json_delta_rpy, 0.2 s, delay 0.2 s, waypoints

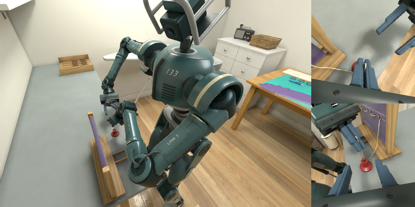R 303 -254 107, 19 88 -42, 98 -21 0, 50. L 317 -173 99, 28 -55 -79, -89 -45 0, 3. Base. Camera 413 451 685, -40 -69 -60, -87 48 3

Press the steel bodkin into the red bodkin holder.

{"right": {"position": {"x": 0.0, "y": 0.1, "z": 0.0}}, "left": {"position": {"x": -0.1, "y": 0.6, "z": -27.3}, "grip": 0.00}}
